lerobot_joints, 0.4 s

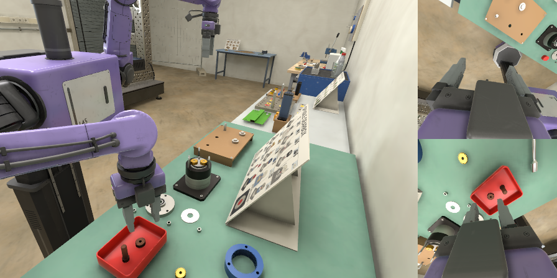R joints 122 69 58 131 67 98 -104, 385 -243 103, 0 0 -100, -74 -68 0, 44. L joints 170 -11 -44 93 48 -105 -11, 391 437 385, 0 0 -100, 0 -100 0, 94. Torso joints 740. Base. Camera 562 -557 488, -12 88 -46, 98 17 7
{"right_j1.pos": 121.8, "right_j2.pos": 69.4, "right_j3.pos": 57.8, "right_j4.pos": 131.1, "right_j5.pos": 66.8, "right_j6.pos": 97.7, "right_j7.pos": -104.2, "right_grip.pos": 47, "left_j1.pos": 169.6, "left_j2.pos": -11.0, "left_j3.pos": -43.6, "left_j4.pos": 93.5, "left_j5.pos": 48.1, "left_j6.pos": -104.7, "left_j7.pos": -10.5, "left_grip.pos": 100, "t1.pos": 739.5, "forward.pos": 0.0, "left.pos": 0.0, "turn_left.pos": 0.0}

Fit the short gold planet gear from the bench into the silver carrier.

{"right_j1.pos": 116.5, "right_j2.pos": 62.0, "right_j3.pos": 58.7, "right_j4.pos": 110.4, "right_j5.pos": 70.6, "right_j6.pos": 94.1, "right_j7.pos": -112.4, "right_grip.pos": 47, "left_j1.pos": 169.6, "left_j2.pos": -11.0, "left_j3.pos": -43.6, "left_j4.pos": 93.6, "left_j5.pos": 48.0, "left_j6.pos": -104.6, "left_j7.pos": -10.6, "left_grip.pos": 100, "t1.pos": 740.1, "forward.pos": 0.1, "left.pos": 0.0, "turn_left.pos": 0.0}
